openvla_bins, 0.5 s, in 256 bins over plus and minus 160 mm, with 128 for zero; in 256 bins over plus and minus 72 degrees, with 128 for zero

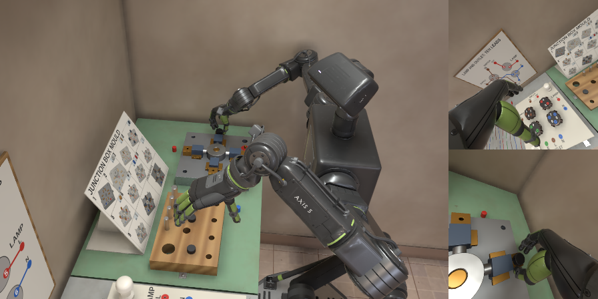R -19 -85 1807, -4 77 64, -69 -48 54, 36, tips 15 21 124, 24 72 125, 6 72 125, -10 40 66, -21 40 59. L -33 140 934, -3 77 63, 99 8 -6, 96, tips 15 12 123, 21 -106 124, 4 -106 125, -13 -107 122, -28 -104 102. Base. Camera 1173, 3 -77 -63

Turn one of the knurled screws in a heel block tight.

128 128 128 128 130 129 67 128 131 128 128 123 128 128 123 128 128 128 128 128 128 128 128 128 128 128 128 128 255 128 128 128 128 128 128 128 128 128 128 128 128 128 128 128 128 128 128
